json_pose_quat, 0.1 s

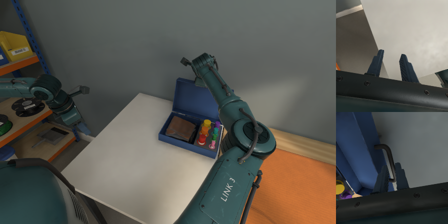R 768 -175 258, 80 -2 -61, 61 -1 80, 15. L 387 200 137, 23 -13 -97, -51 -86 -1, 35. Base. Camera 78 -235 605, 73 24 -64, 35 -93 5
{"right": {"position": [0.768, -0.175, 0.258], "rotation": [0.319, 0.638, 0.629, 0.309], "gripper": 0.015}, "left": {"position": [0.387, 0.200, 0.137], "rotation": [0.032, 0.955, -0.265, 0.128], "gripper": 0.035}, "base": [0.000, 0.000, 0.000]}

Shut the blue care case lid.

{"right": {"position": [0.777, -0.175, 0.253], "rotation": [0.319, 0.638, 0.629, 0.310]}, "left": {"position": [0.388, 0.200, 0.137]}}
